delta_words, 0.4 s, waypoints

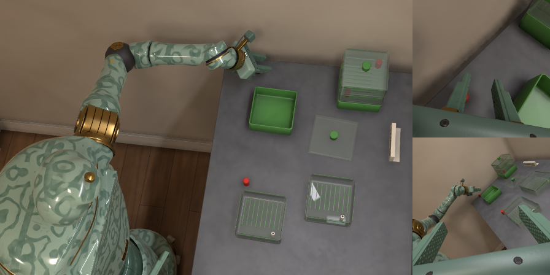R -162 1463 326, 40 25 88, 79 40 -47, 110. L 44 1730 1021, 67 70 26, 37 -1 -93, 34. Base. Camera 1801, -7 91 41, 100 8 0

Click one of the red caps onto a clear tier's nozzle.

R right 0 tipaway 0 L left 26 down 2 away 6 ccw 1 B500500500
